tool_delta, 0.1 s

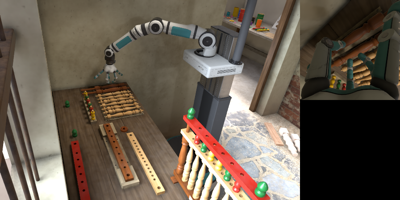R -258 912 1757, -2 100 9, 39 9 -92, 48, tips 0 -32 147, 110 -35 132, 19 26 146, -19 26 147, -112 -37 129. Base. Camera 1004, 4 52 85, 100 -7 0

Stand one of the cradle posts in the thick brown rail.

R497491504502499500499t500500500i503499496m499500500r500500500l500500500 B500500500
